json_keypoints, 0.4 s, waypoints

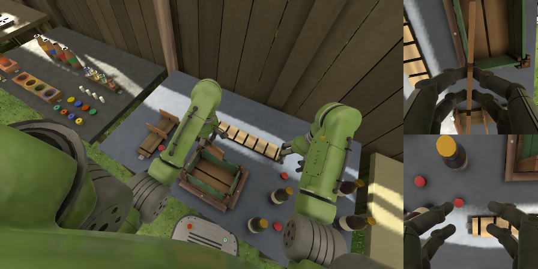R 444 -223 190, -7 2 -100, 20 98 1, 46, tips 19 -31 147, 18 31 147, -18 31 147, -18 -31 147. L 424 115 206, 1 0 -100, -91 42 -1, 0, tips 19 6 146, 18 -9 146, -18 -9 146, -18 6 146. Base. Camera 97 21 804, 49 16 -85, 32 -95 0
{"right": {"points": [452.6, -225.8, 309.5, 437.8, -255.4, 189.5, 451.1, -190.5, 190.1], "thumb": [18.8, -30.9, 147.0], "index": [18.4, 31.3, 146.9], "middle": [-18.4, 30.9, 146.7], "ring": [-18.4, -30.9, 146.9]}, "left": {"points": [422.6, 115.0, 326.3, 415.0, 119.5, 206.2, 433.1, 111.1, 206.4], "thumb": [18.5, 6.5, 145.8], "index": [18.4, -9.0, 146.1], "middle": [-18.4, -9.3, 145.7], "ring": [-18.4, 6.2, 146.1]}, "base": [0.0, 0.0, 0.000]}

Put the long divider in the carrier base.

{"right": {"points": [466.8, -362.6, 317.0, 458.9, -394.5, 196.9, 472.3, -329.6, 197.0], "thumb": [18.9, -31.0, 147.0], "index": [18.4, 31.4, 146.9], "middle": [-18.4, 31.4, 146.4], "ring": [-18.4, -30.5, 146.8]}, "left": {"points": [349.3, 53.3, 309.8, 341.0, 58.3, 189.8, 358.8, 49.0, 189.8], "thumb": [18.5, -14.7, 132.9], "index": [18.4, 24.0, 125.1], "middle": [-18.4, 21.6, 126.8], "ring": [-18.4, -23.7, 126.2]}, "base": [0.1, 0.0, 0.000]}
